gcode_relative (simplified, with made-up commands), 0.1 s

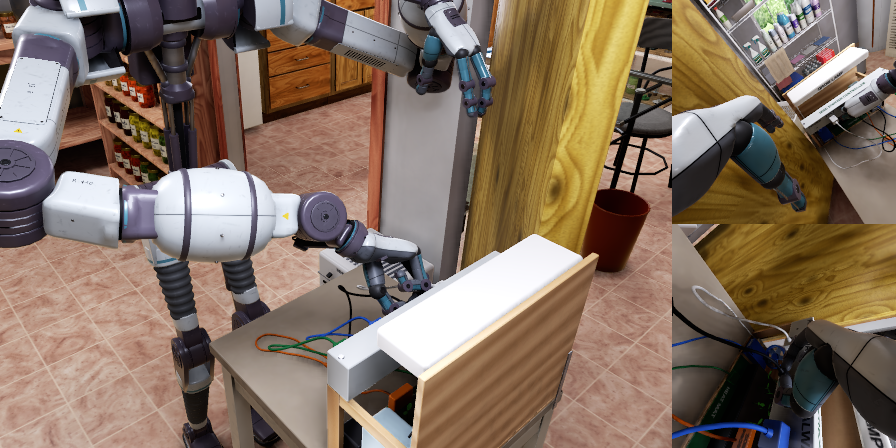R 685 98 193, 58 5 -81, -1 100 6, 0, tips 24 42 133, 30 70 136, 9 56 79. L 499 335 481, 0 0 -100, -100 0 0, 119, tips 21 13 152, 30 -130 154, 6 -130 154. Camera 1244 -489 873, -68 51 -53, 60 80 0

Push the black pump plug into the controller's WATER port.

T1 G91 G1 X0.4 Y0.2 Z-0.3 A0.0 B0.0 C0.0 S0.0
T2 G91 G1 X-0.1 Y0.1 Z0.0
